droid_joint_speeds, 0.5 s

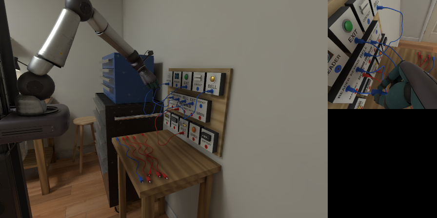R joints -3 29 26 91 122 -55 -17, 640 131 357, 62 29 -73, 5 -94 -33, 2, tips 15 32 125, 16 54 126, 6 44 67, -10 41 59, -21 40 54. Torso joints 729. Base. Camera 200 -785 456, 46 86 -23, 89 -46 4

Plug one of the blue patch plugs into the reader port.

[-0.07, 0.36, -0.04, -0.70, 0.07, -0.34, -0.09, 1.00, 0.001, 0.004, 0.000, 0.000, -0.003, -0.002, 0.000, 0.000, 0.000, 0.000, 0.000, 0.000, 0.000, 0.000, 0.000, 0.000, 0.000, 0.000, 0.000]
